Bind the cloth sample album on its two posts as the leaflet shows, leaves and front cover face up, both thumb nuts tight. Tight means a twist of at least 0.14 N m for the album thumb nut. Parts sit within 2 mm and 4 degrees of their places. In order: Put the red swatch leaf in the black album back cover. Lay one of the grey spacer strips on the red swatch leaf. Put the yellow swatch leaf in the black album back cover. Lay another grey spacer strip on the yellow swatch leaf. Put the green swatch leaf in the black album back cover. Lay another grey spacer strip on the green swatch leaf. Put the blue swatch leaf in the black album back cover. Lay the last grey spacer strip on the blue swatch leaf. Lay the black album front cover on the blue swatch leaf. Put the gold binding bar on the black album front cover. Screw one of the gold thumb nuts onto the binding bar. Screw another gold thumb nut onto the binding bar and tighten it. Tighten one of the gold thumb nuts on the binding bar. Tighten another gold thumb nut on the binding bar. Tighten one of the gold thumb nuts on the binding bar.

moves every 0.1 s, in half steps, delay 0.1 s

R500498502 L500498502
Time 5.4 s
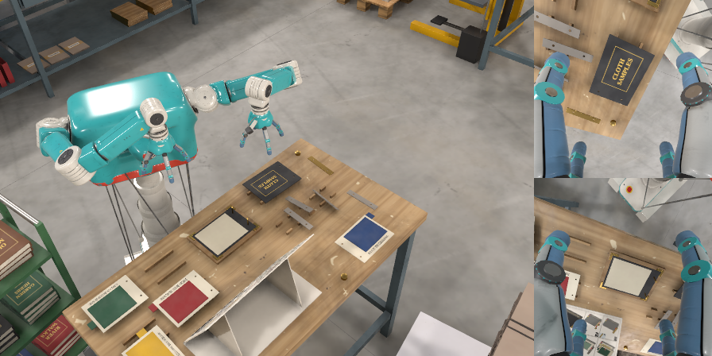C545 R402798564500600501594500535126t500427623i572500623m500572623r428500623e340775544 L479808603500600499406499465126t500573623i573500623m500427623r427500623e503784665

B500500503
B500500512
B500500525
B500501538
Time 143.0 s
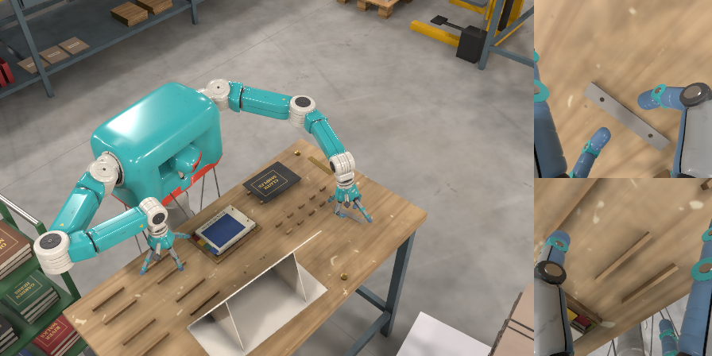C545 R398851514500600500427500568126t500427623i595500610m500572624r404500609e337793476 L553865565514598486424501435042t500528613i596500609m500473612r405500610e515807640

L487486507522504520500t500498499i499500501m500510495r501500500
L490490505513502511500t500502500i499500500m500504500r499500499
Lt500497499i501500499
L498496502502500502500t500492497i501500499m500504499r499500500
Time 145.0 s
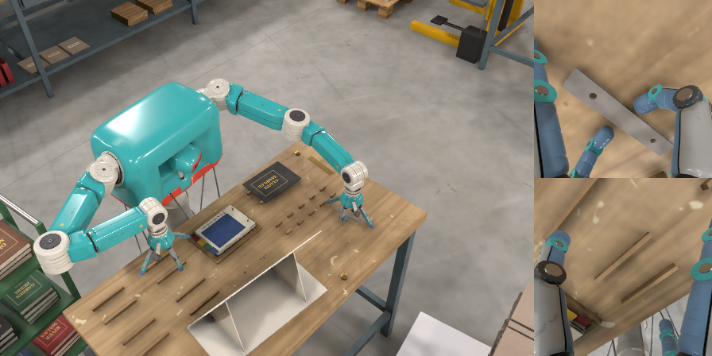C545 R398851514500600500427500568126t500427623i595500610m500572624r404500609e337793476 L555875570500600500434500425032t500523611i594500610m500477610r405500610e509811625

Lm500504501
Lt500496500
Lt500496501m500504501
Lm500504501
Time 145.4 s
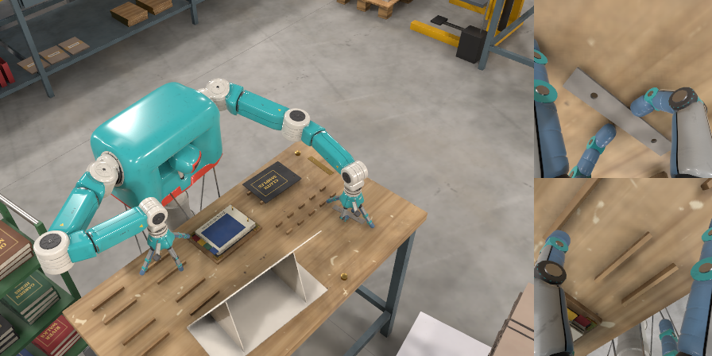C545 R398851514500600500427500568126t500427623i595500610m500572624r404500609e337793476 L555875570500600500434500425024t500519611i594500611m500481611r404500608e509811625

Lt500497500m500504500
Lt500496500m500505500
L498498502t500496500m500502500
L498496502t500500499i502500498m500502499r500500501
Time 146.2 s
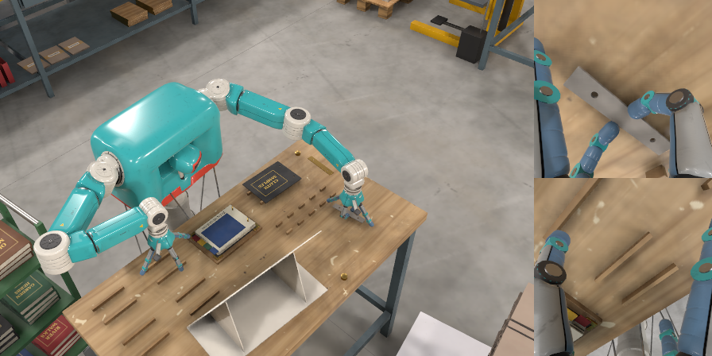C545 R398851514500600500427500568126t500427623i595500610m500572624r404500609e337793476 L555872570500600500434500425017t500516610i591500613m500485610r408500612e509810626

L498454502i497500502r504500503
L498468500t500496498i496500503
L498484500i495500503r505500503
Lr503500502
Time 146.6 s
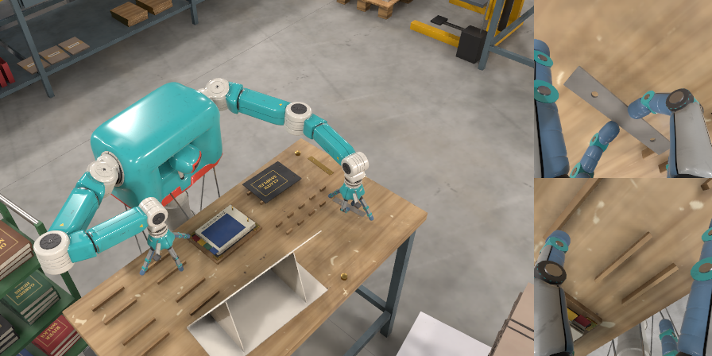C545 R398851514500600500427500568126t500427623i595500610m500572624r404500609e337793476 L555864570500600500434500425017t500516611i587500616m500485611r413500616e511805628

hold
Li497500502r503500502
L496496500i496500502r502500501
L480494500
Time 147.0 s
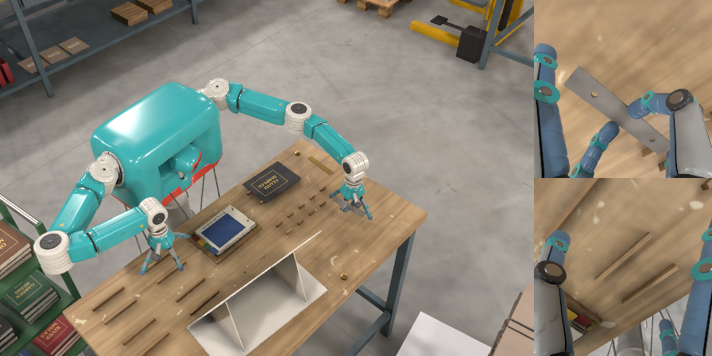C545 R398851514500600500427500568126t500427623i595500610m500572624r404500609e337793476 L555864570500600500434500425017t500516611i582500619m500485611r417500618e511805628

L460490501500502500500
L428488500i498500501r502500501
L400484498502502500500
R498496500 L381482496502504500500
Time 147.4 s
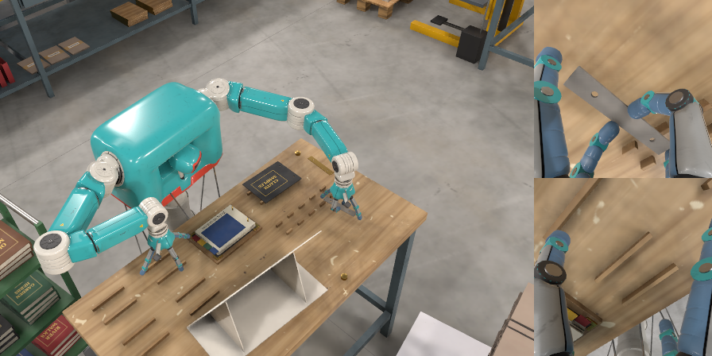C545 R398851514500600500427500568126t500427623i595500610m500572624r404500609e337793476 L544863570500600500434500425017t500516611i579500621m500485611r418500619e513805635

L373480494
L369480495502502502500i499500500r502500501
L369480495502504502500
L369480493
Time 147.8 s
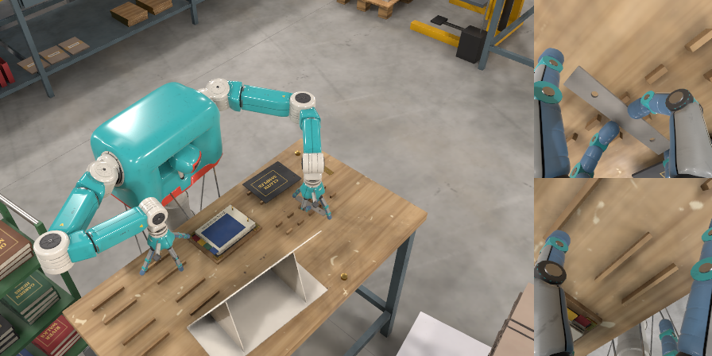C545 R398851514500600500427500568126t500427623i595500610m500572624r404500609e336793476 L517859569501600501432501427017t500516611i577500621m500485611r420500620e515804641

L371480493500504500500
L371480495502504500500
L371480495
L371480493502502500500
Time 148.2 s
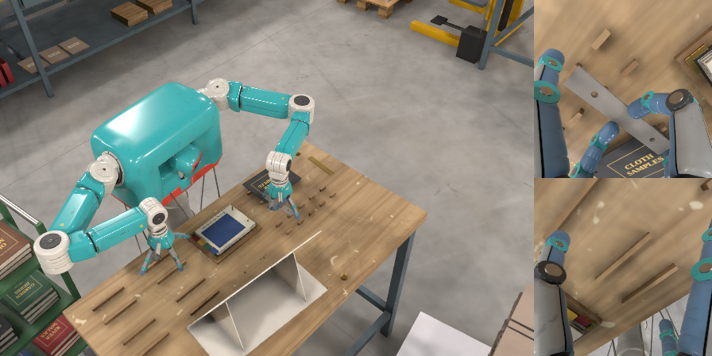C545 R398851514500600500427500568126t500427623i595500610m500572624r404500609e336793476 L486855567501600501430501429017t500516611i577500621m500485611r421500620e513803634

L375482494500504500500
L395490497
L419502497
L452508498
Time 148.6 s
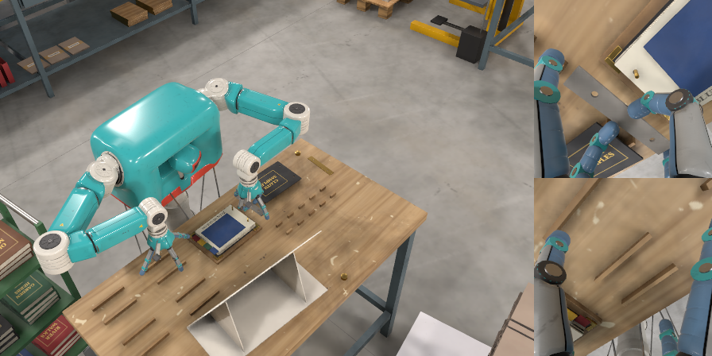C545 R398851514500600500427500568126t500427623i595500610m500572624r404500609e337793476 L465853566501600501428501430017t500516611i577500621m500485611r421500620e509803624

L478510498
L494506500
hold
hold
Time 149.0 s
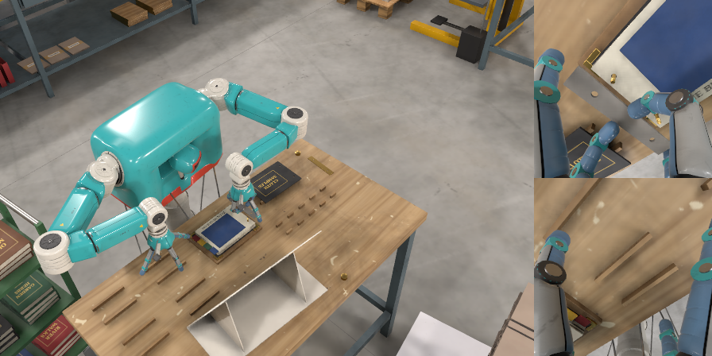C545 R398851514500600500427500568126t500427623i595500610m500572624r404500609e337793476 L460856566500600501429501430017t500516611i577500621m500485611r421500620e507804621

hold
L488504499
L478512498
L480516500
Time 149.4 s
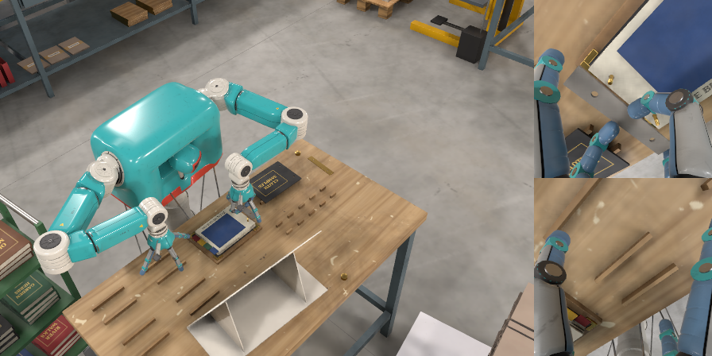C545 R398851514500600500427500568126t500427623i595500610m500572624r404500609e336793476 L459857566500600501429501430017t500516611i577500621m500485611r421500620e507805620

L490516501
L496510500
L498506500
L498506500
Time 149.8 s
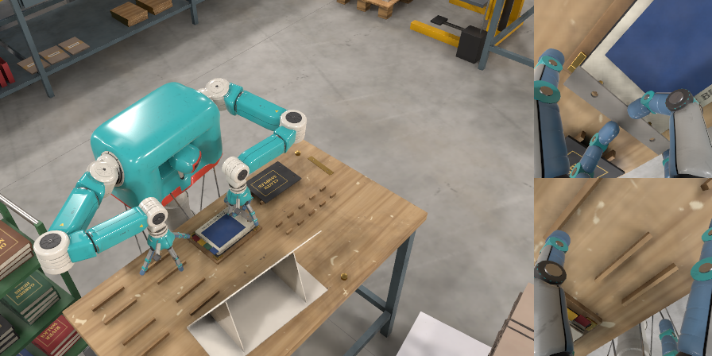C545 R398851514500600500427500568126t500427623i595500610m500572624r404500609e336793476 L457860565500600501429501430017t500516611i577500621m500485611r421500620e506807619

L498508502
L498510502
L498510502
L500506500
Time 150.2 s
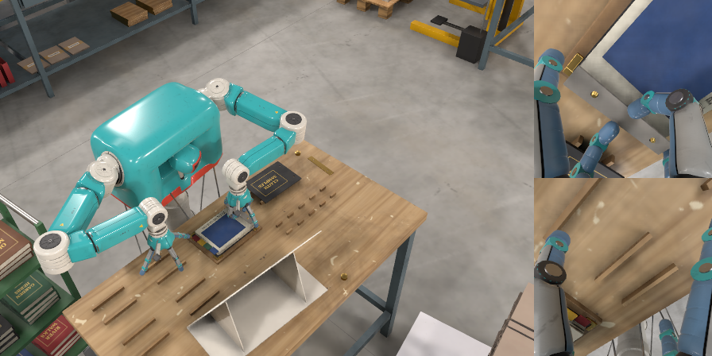C545 R398851514500600500427500568126t500427623i595500610m500572624r404500609e336793476 L457863565500600501429501430017t500516611i577500621m500485611r421500620e506808619

hold
hold
hold
L498500502
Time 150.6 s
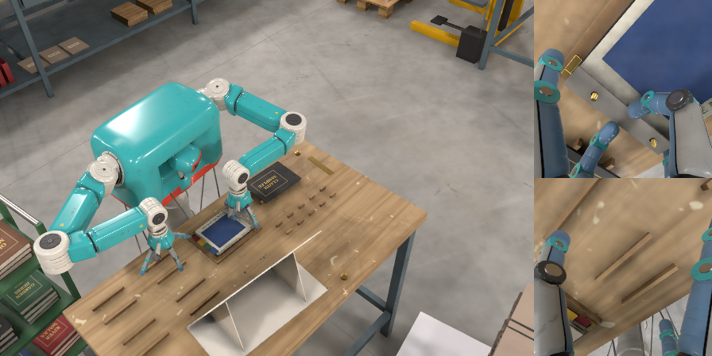C545 R398851514500600500427500568126t500427623i595500610m500572624r404500609e336793476 L457864565500600501428501430017t500516611i577500621m500485611r421500620e506809619

L498504502t500498499m500505497r501500500
L500504502t500499500m500502499
L500504500t500501500m500499500r499500500
Lt500502500m500497500r499500500
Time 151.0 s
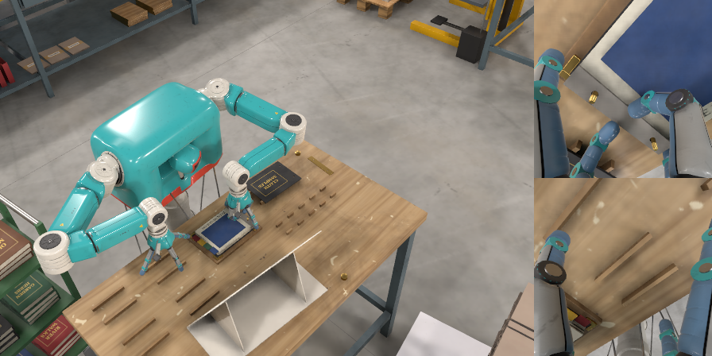C545 R398851514500600500427500568126t500427623i595500610m500572624r404500609e337793476 L457865565500600501428501430017t500516611i577500621m500485611r422500621e506810619

Lt500504499m500496500
L500494502t500507500i505500498m500492500r496500498
L498488502t500507500i512500494m500492500r491500494
L498472500500504500500i514500492r491500494
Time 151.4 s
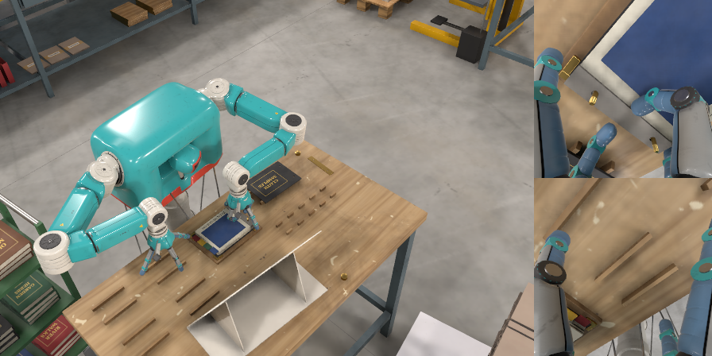C545 R398851514500600500427500568126t500427623i595500610m500572624r404500609e337793476 L457865566500600501429501430028t500521611i580500620m500480611r418500619e506810619

L494460499500512500500i510500493r491500494
L487456493500532500500t500508502m500490503r491500493
L479458490498554500500t500511506i503500497m500483511r493500494
L473466484498576502500t500523512m500479511
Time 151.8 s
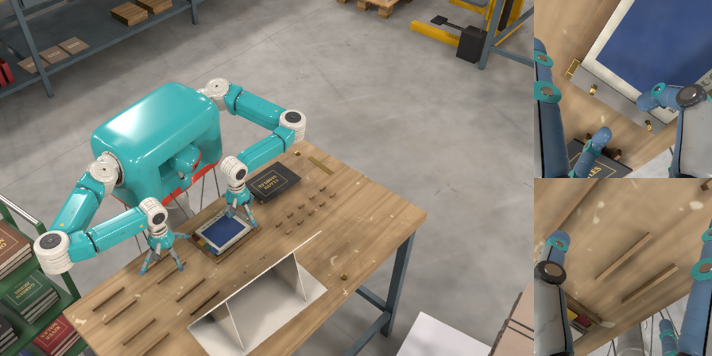C545 R398851514500600500427500568126t500427623i595500610m500572624r404500609e337793476 L454856564500600500414501448048t500531613i590500614m500469615r407500612e505805616

L468476483500592502500t500524509m500473508r498500498
L466482481502598500500t500527505m500476503r498500498
L466482481500598500500t500523502m500476502r498500498
L466480481500598502500t500516500m500482500r498500498
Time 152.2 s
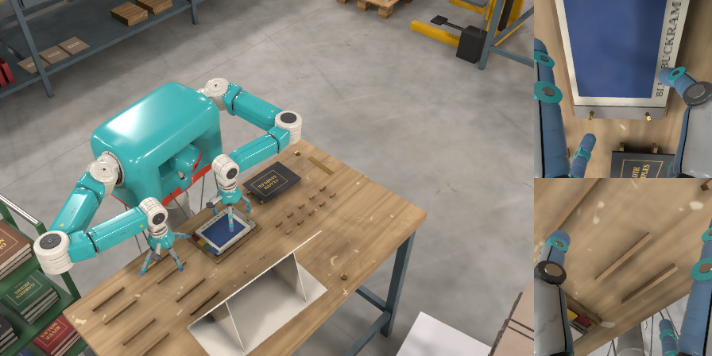C545 R398851514500600500427500568126t500427623i595500610m500572624r404500609e337793476 L449853560501600500400501507102t500558624i590500614m500442623r409500613e501802612

L468482483500594502500
L473484484500578500500t500506499
L479488488500558500500
L490492495500532500500t500502500
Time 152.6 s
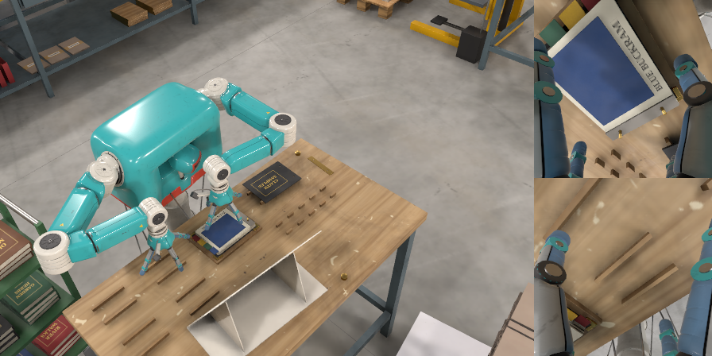C545 R398851514500600500427500568126t500427623i595500610m500572624r404500609e337793476 L442850557500600500423500564126t500572623i590500614m500428623r410500614e497800606

hold
hold
hold
L498496500i508500494r492500494
Lt500506497i509500492m500494497r491500492
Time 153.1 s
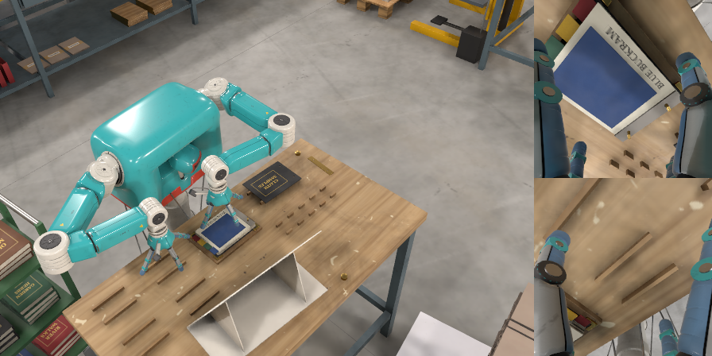C545 R398851514500600500427500568126t500427623i595500610m500572624r404500609e337793476 L442850556501600500429500571126t500573623i590500614m500427623r410500614e496799605

Lt500517490i511500490m500483490r490500490
Lt500526482i510500490m500473482r490500490
Lt500525480i509500490m500473479r491500490
Lt500516485m500482483
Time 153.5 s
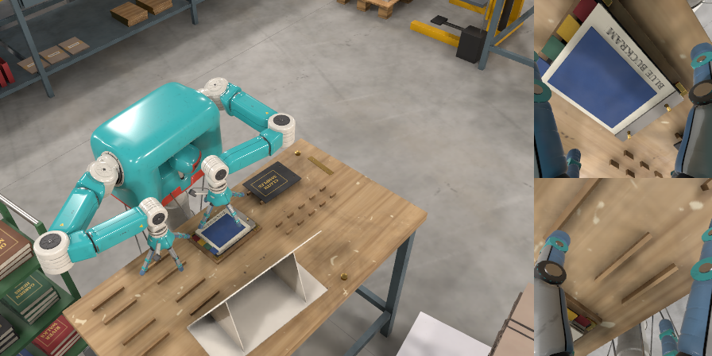C545 R398851514500600500427500568126t500427623i595500610m500572624r404500609e337793476 L442850556500600500429500570126t500589614i599500606m500413615r402500607e496799605

hold
hold
Lt500501498
L500496504t500498502i498500502m500502502r503500503
L509498517t500490508i491500508m500509508r509500508
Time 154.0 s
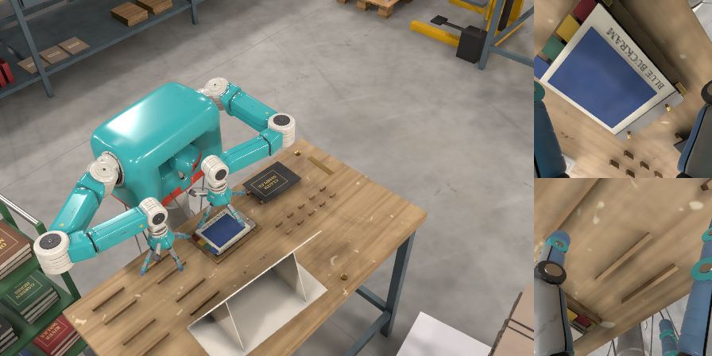C545 R398851514500600500427500568126t500427623i595500610m500572624r404500609e337793476 L442850556500600500429500570126t500603601i603500602m500397601r397500601e496799605

L523498534502502500500t500498502i499500501m500501501r502500502
L543498561t500504496i503500497m500497497r497500497
L561498585502502498500t500500498i498500501m500502501r502500501
L571500601502504498500t500502498i504500495m500496495r495500495
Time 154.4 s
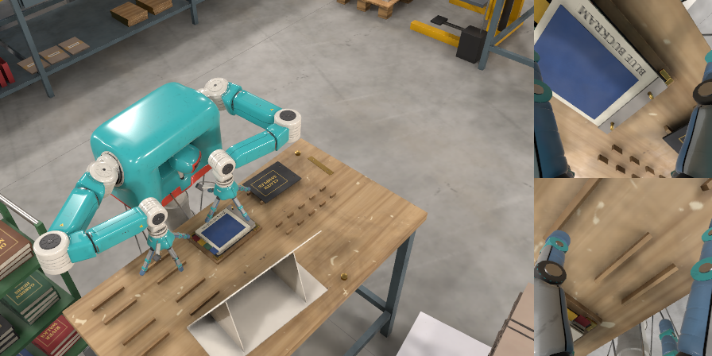C545 R398851514500600500427500568126t500427623i595500610m500572624r404500609e336793476 L449850566501600501430500571126t500600605i599500606m500401606r402500607e501799611

L573500604t500499500i497500502m500503502r502500502
L575500606502502498500t500498501i497500502m500503502r503500502
L575500606504504498500t500497502r502500502
L573500604t500496502r501500500
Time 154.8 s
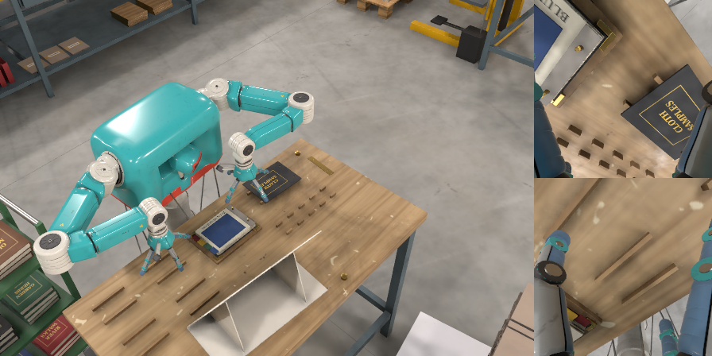C545 R398851514500600500427500568126t500427623i595500610m500572624r404500609e336793476 L467851591502600502432500573126t500596607i595500609m500405609r404500609e516799643

L571500601504502498500t500501499r498500498
L559500585504502498500t500499500i494500504m500506504r503500502
L545498564t500502498i499500500m500501500r499500499
L525496534t500498501i496500503m500504503r504500503
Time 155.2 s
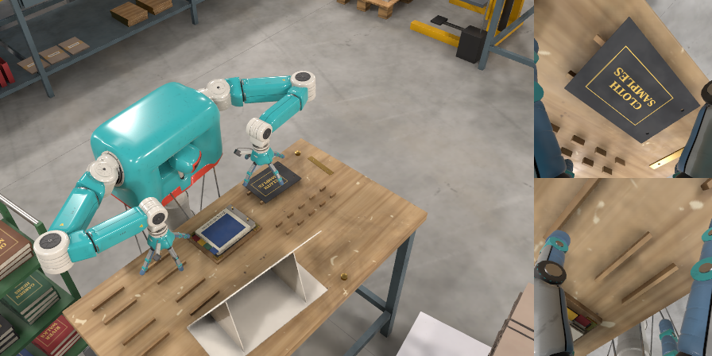C545 R398851514500600500427500568126t500427623i595500610m500572624r404500609e336793476 L480851607504600503433500574126t500595607i592500611m500408611r405500609e517797664

L507496511i503500498m500497498r501500501
hold
hold
hold
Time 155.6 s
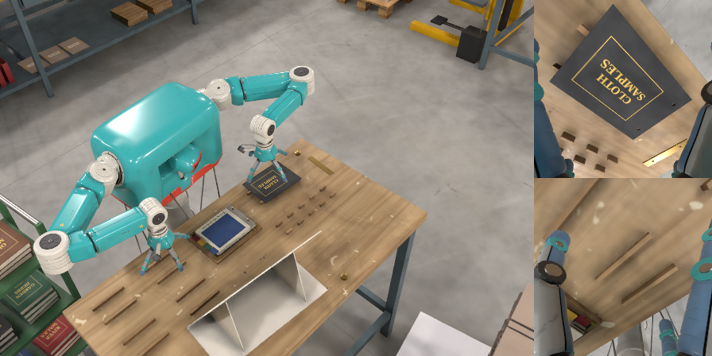C545 R398851514500600500427500568126t500427623i595500610m500572624r404500609e336793476 L482851610504600504433500574126t500594608i593500610m500407610r406500610e517796671

hold
hold
L500496498
hold
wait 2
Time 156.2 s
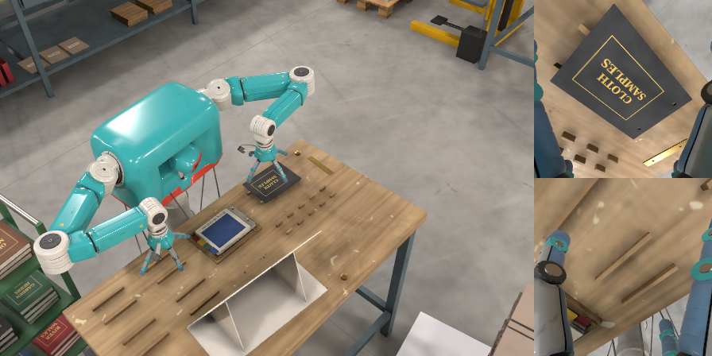C545 R398851514500600500427500568126t500427623i595500610m500572624r404500609e337793476 L482851610504600504433500574126t500594608i594500610m500406610r406500610e517796671

L498518498500502500500
L500542496e501520494
L500558496
L502562496
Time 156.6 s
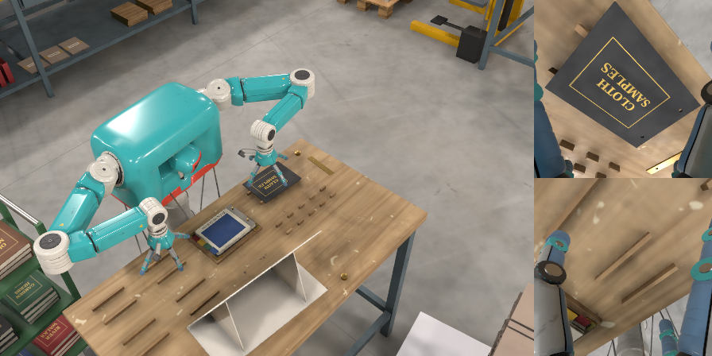C545 R398851514500600500427500568126t500427623i595500610m500572624r404500609e336793476 L482857609504600504434500575126t500594608i594500610m500406610r406500610e517798670

L500554500
L500536502
L500520502
L500510502
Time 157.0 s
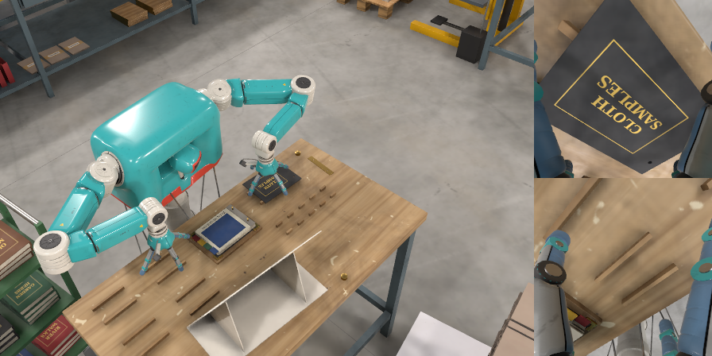C545 R398851514500600500427500568126t500427623i595500610m500572624r404500609e336793476 L482869609504600504434500575126t500594608i594500610m500406610r406500610e517806669

L498504500
hold
hold
L500496502
hold
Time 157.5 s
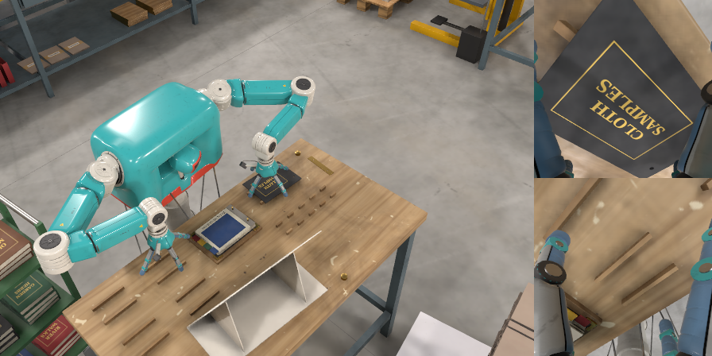C545 R398851514500600500427500568126t500427623i595500610m500572624r404500609e336793476 L482870609504600504434500575126t500594608i594500610m500406610r406500610e517807669

hold
hold
Lt500497503m500503502
Lt500490508i502500499m500509507r499500499
Lt500485512m500516511
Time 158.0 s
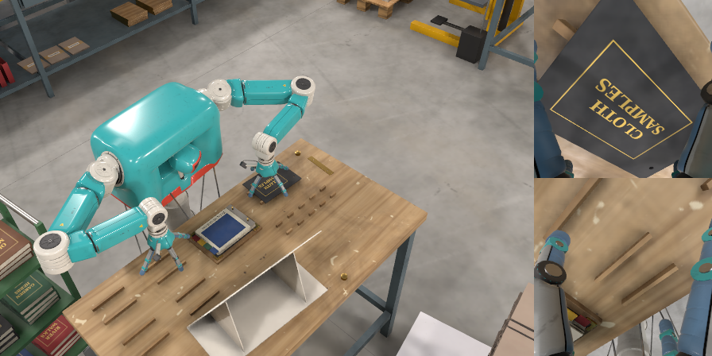C545 R398851514500600500427500568126t500427623i595500610m500572624r404500609e336793476 L482870609504600504434500575126t500593609i594500610m500407610r406500610e517807669

Lt500484511i502500499m500517511
Lt500489507m500514508
Lt500493504
Lt500496502m500504502
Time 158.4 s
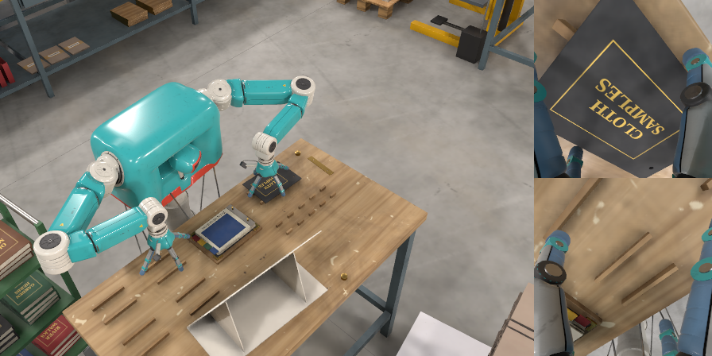C545 R398851514500600500427500568126t500427623i595500610m500572624r404500609e336793476 L482870609504600504434500575126t500576622i596500608m500425622r405500609e517807669

hold
Lt500494502m500508503r499500500
Lt500483504i496500503m500525506r501500501
Lt500473506i495500504m500541506r504500503
Lt500469505i495500504m500546504r505500504
Lt500469505i495500504r505500504
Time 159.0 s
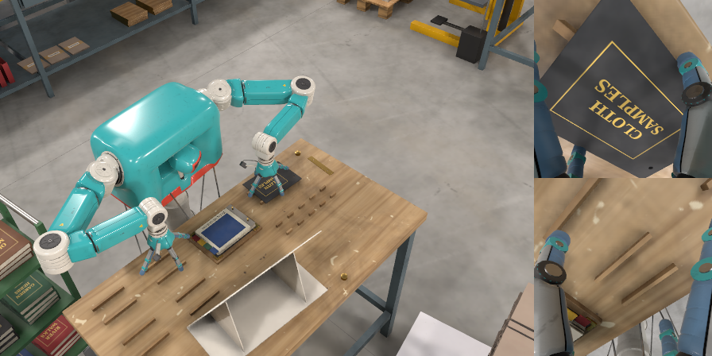C545 R398851514500600500427500568126t500427623i595500610m500572624r404500609e336793476 L482869609504600504434500575126t500573623i594500610m500428623r406500610e517806669

Li495500504r505500504
Li495500504r505500504
L498496500i494500504r506500504
L498492500i494500504r506500504
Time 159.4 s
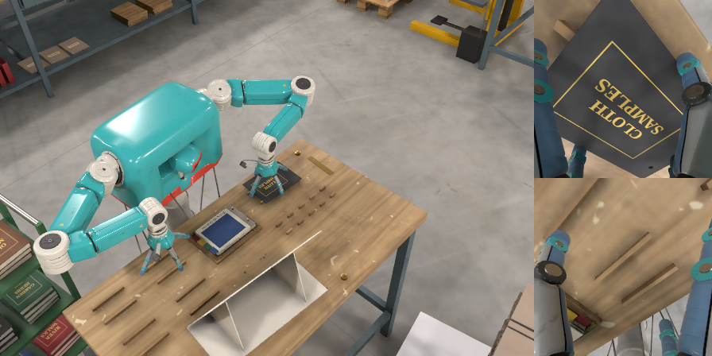C545 R398851514500600500427500568126t500427623i595500610m500572624r404500609e336793476 L482869609504600504434500575126t500572623i588500615m500428623r411500614e517806669

L498476500i494500503r506500503
L500458502i494500503r506500503
L500446502i494500503r506500503
L498448500
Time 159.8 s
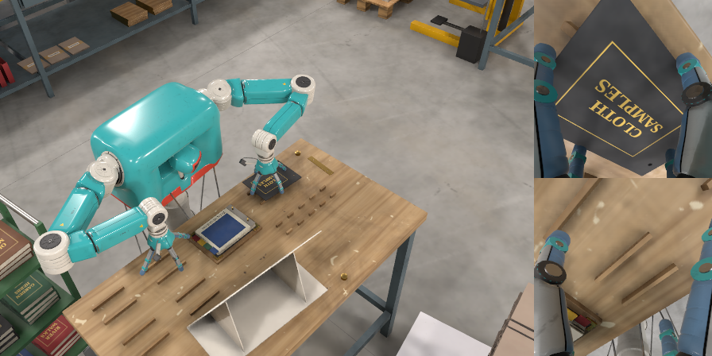C545 R398851514500600500427500568126t500427623i595500610m500572624r404500609e337793476 L482865609504600504434500575126t500572623i583500618m500428623r419500619e517804669

L498464500i494500503r504500502
hold
hold
hold
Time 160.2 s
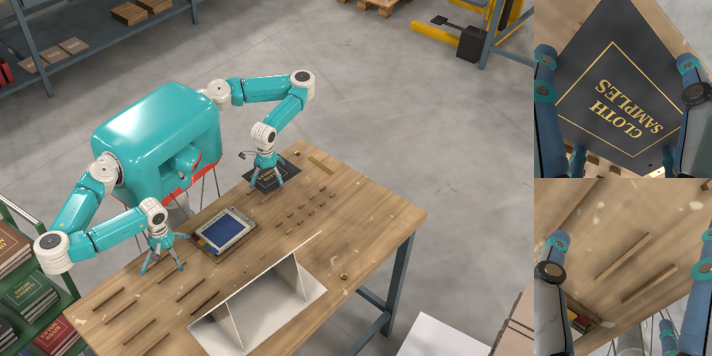C545 R398851514500600500427500568126t500427623i595500610m500572624r404500609e336793476 L482858609504600504434500575126t500572623i582500618m500429623r423500621e517800670

L496494494
L489490487
L482486475
L475482466
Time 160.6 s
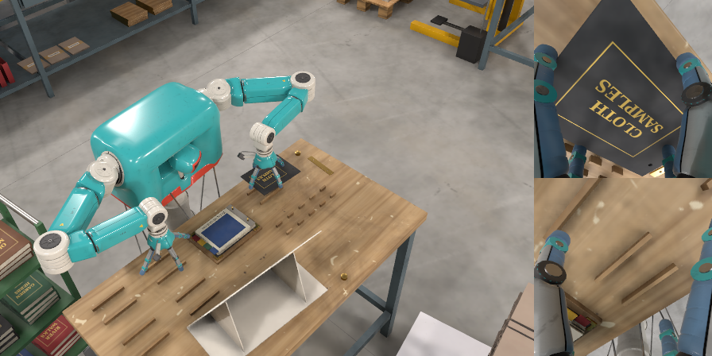C545 R398851514500600500427500568126t500427623i595500610m500572624r404500609e336793476 L481857607504600504434500575126t500572623i582500618m500429623r423500621e517800668

L468478454500498498500
L459476445502498498500
L455478438
L450484434
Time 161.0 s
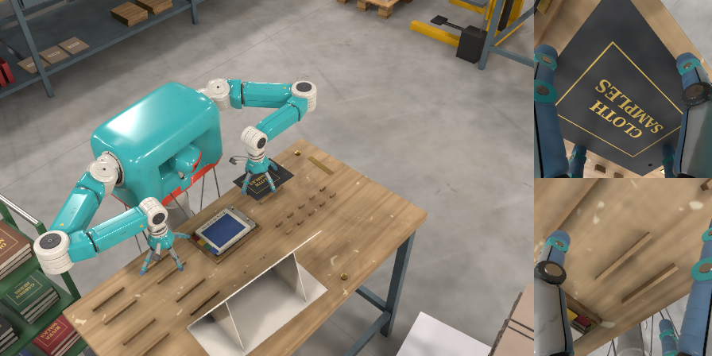C545 R398851514500600500427500568126t500427623i595500610m500572624r404500609e336793476 L473853596504600505433500574126t500572623i582500618m500429623r423500621e517800653

L448490428500498498500
L444494424
L441494423500498500500
L443496422500498500500
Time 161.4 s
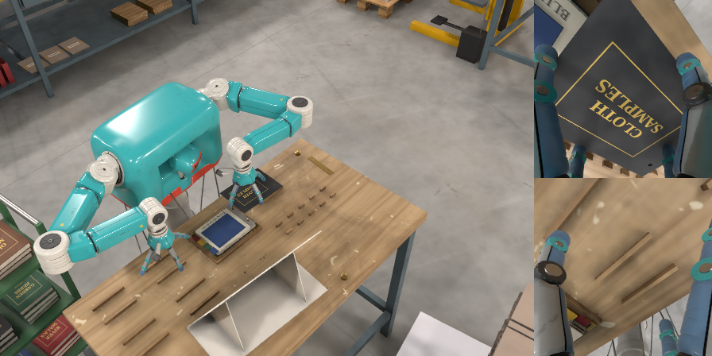C545 R398851514500600500427500568126t500427623i595500610m500572624r404500609e337793476 L462852581505600505432500573126t500572623i582500618m500429623r423500621e512801631

L443496422500496498500
L443496422
L443496422500498500500
L446498426500498500500
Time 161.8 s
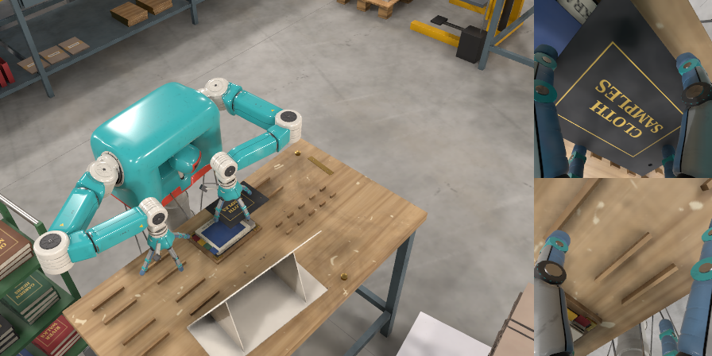C545 R398851514500600500427500568126t500427623i595500610m500572624r404500609e337793476 L449852564505600506430499572126t500572623i582500618m500429623r424500621e502801612

L453502436
L460506449
L473508466500498500500
L484510479
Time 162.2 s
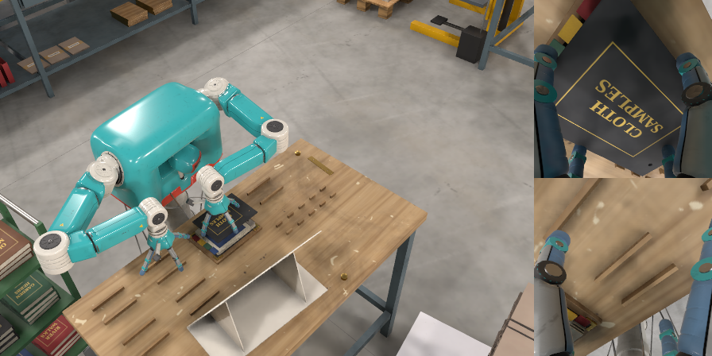C545 R398851514500600500427500568126t500427623i595500610m500572624r404500609e337793476 L440854551506600507430499571126t500572623i582500618m500429623r424500621e490801599

L493506491
hold
hold
hold
L500504500
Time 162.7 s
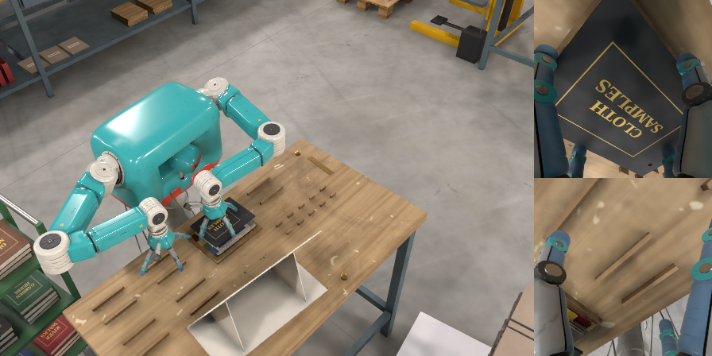C545 R398851514500600500427500568126t500427623i595500610m500572624r404500609e337793476 L439855549505600507429499571126t500572623i582500618m500429623r424500621e487802597

L500510500
L498510500
L498508500
L500506502
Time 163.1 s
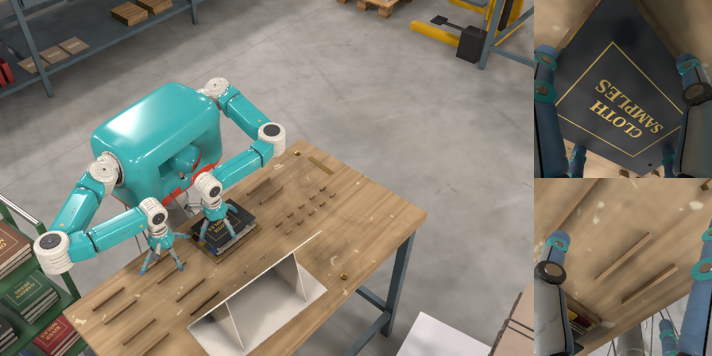C545 R398851514500600500427500568126t500427623i595500610m500572624r404500609e336793476 L439858549505600507429499571126t500572623i582500618m500429623r424500621e487803597

L500506502
L500508502
L498510500
L498508500
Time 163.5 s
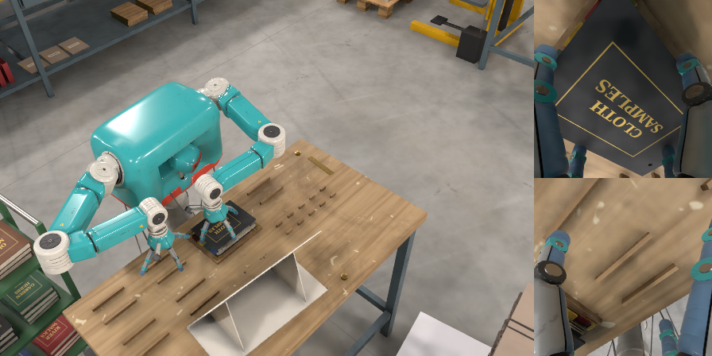C545 R398851514500600500427500568126t500427623i595500610m500572624r404500609e336793476 L439860549505600507429499571126t500572623i582500618m500429623r424500621e487804597

L498506500
L498504502
Lt500468505m500543504r501500501
hold
